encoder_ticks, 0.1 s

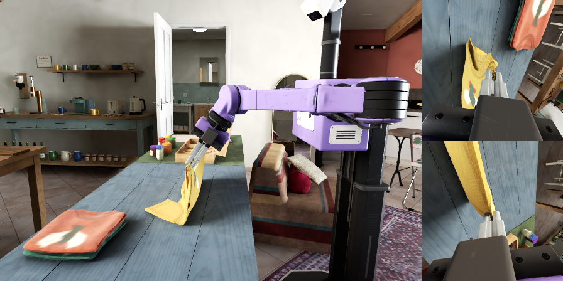R joints 89 32 94 114 -88 -111 33, 531 -37 994, 55 -5 -83, 83 -7 56, 4. L joints 117 78 64 117 -86 -72 148, 564 350 992, 55 -5 -83, 83 -7 55, 4. Torso joints 734. Base. Camera 512 1115 1197, 0 -98 -19, -100 0 0
3064,2406,3115,3350,1052,788,2418,4,3384,2933,2778,3378,1070,1234,3733,4,734,0,0,2048

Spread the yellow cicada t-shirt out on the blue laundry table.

3066,2407,3111,3350,1051,792,2418,4,3383,2933,2778,3378,1068,1235,3734,5,735,0,0,2048
